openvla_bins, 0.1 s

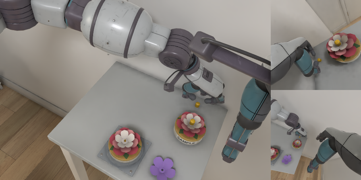R 184 48 381, -4 63 77, 61 -60 52, 119, tips 21 -14 152, 30 130 154, 6 130 155. L 218 33 798, 1 44 90, -97 -21 11, 14, tips 24 -34 134, 26 -83 135, 9 -54 93. Camera 1459, 4 -63 -77

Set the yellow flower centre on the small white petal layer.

128 128 128 128 128 128 255 128 128 128 128 128 128 128 128 128 128 132 133 128 128 128 31 128 128 128 128 128 128 128 128 128
